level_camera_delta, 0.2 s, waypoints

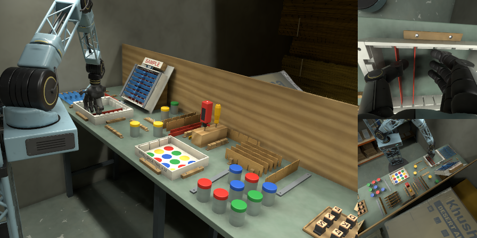R -457 636 1656, -6 100 7, -65 -9 76, 53, tips 0 -34 173, 30 41 178, 0 42 178, -30 42 178. Base. Camera 672, 2 37 93, 100 -6 0

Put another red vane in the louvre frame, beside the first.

R505502495500500500529t500471501i500502500m500501500r500501500 B500500500
